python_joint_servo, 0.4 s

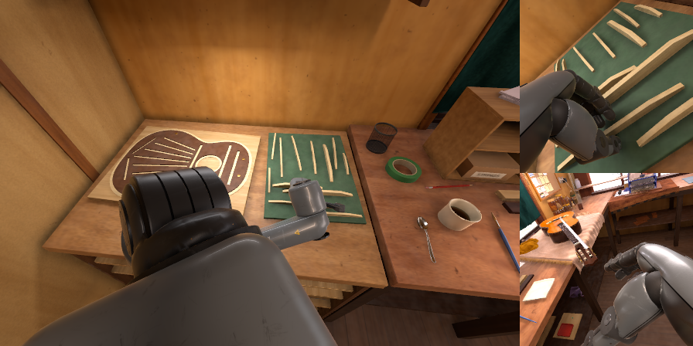R joints -40 60 64 118 -85 63 -129, 416 -426 1244, 47 60 -65, 77 -64 -3, 96, tips 17 -13 122, 29 106 123, 6 107 125, -18 107 121. L joints -23 16 -12 127 -26 -86 66, 391 357 889, 3 5 -100, -56 -83 -5, 21, tips 17 -28 124, 25 -66 125, 6 -65 125, -13 -40 67. Torso joints 725. Base. Head 62 48. Camera 86 69 1478, 31 59 -75, 89 -46 0
right.servo_j([-0.699, 1.052, 1.113, 2.068, -1.476, 1.093, -2.252])
right.gripper.move(0.096)
right.move_thumb(0.017, -0.013, 0.122)
right.move_index(0.029, 0.106, 0.123)
right.move_middle(0.006, 0.107, 0.125)
right.move_ring(-0.018, 0.107, 0.121)
left.servo_j([-0.396, 0.278, -0.207, 2.219, -0.446, -1.504, 1.155])
left.gripper.move(0.021)
left.move_thumb(0.017, -0.028, 0.124)
left.move_index(0.025, -0.066, 0.125)
left.move_middle(0.006, -0.065, 0.125)
left.move_ring(-0.013, -0.040, 0.067)
torso.move(0.725)
base.move(0.000, 0.000, 0.000)
head.move(1.091, 0.843)

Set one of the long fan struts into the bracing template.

right.servo_j([-0.699, 1.051, 1.113, 2.068, -1.476, 1.093, -2.253])
left.servo_j([-0.394, 0.279, -0.205, 2.217, -0.444, -1.503, 1.154])
left.gripper.move(0.022)
